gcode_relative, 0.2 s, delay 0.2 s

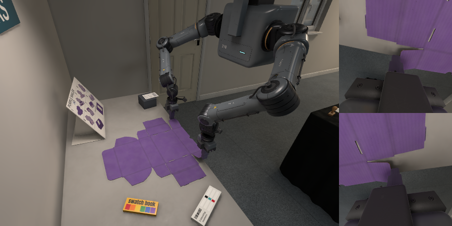R 342 -196 44, 0 -1 -100, -2 -100 1, 0. L 352 201 44, 0 2 -100, -2 -100 -2, 0. Base. Camera 834 718 760, -38 -74 -55, -89 45 2

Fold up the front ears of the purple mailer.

T1 G91 G1 X0.4 Y-0.9 Z-13.1 A0.0 B0.0 C0.0 S0.4
T2 G91 G1 X0.1 Y0.3 Z-13.7 A0.0 B0.0 C0.0 S1.2
